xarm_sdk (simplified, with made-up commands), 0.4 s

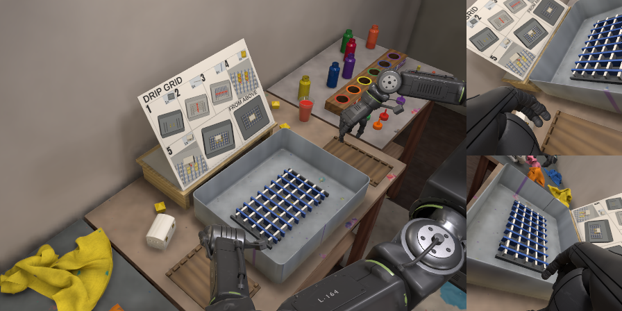R 465 -273 158, 0 1 -100, 41 91 1, 29, tips 13 11 105, 13 68 105, 5 37 63, -8 34 55, -18 33 50. L 449 293 162, 0 0 -100, -87 49 0, 44, tips 12 -11 104, 20 -67 105, 5 -68 105, -8 -34 55, -18 -33 50. Base. Camera 14 691 1060, 50 -51 -70, -71 -70 0
right.set_servo_cartesian([464.8, -273.0, 158.1, 179.5, 0.0, 155.5])
right.set_gripper_position(303)
right.move_thumb(12.8, 10.8, 104.7)
right.move_index(12.5, 67.6, 105.5)
right.move_middle(5.3, 36.7, 62.6)
right.move_ring(-8.1, 33.5, 54.9)
right.move_little(-18.0, 32.7, 49.9)
left.set_servo_cartesian([449.5, 292.6, 162.0, -180.0, 0.0, -119.6])
left.set_gripper_position(465)
left.move_thumb(12.4, -11.0, 104.5)
left.move_index(20.1, -67.4, 105.2)
left.move_middle(4.9, -68.0, 105.3)
left.move_ring(-8.0, -34.1, 55.3)
left.move_little(-17.6, -32.5, 50.1)
base.move(0.0, 0.0, 0.0)

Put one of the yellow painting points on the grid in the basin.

right.set_servo_cartesian([453.6, -327.6, 162.8, 180.0, -0.3, 150.5])
right.set_gripper_position(305)
right.move_thumb(12.9, 10.5, 104.5)
right.move_index(12.5, 67.8, 105.5)
right.move_middle(5.3, 36.7, 62.7)
right.move_ring(-8.1, 33.5, 55.9)
right.move_little(-17.7, 32.8, 49.4)
left.set_servo_cartesian([449.4, 292.6, 162.0, -180.0, 0.0, -119.6])
left.set_gripper_position(464)
left.move_thumb(12.4, -11.1, 104.5)
left.move_index(20.1, -67.5, 105.2)
left.move_ring(-8.0, -34.2, 54.9)
left.move_little(-17.8, -33.0, 49.7)
base.move(0.0, -0.1, 0.0)
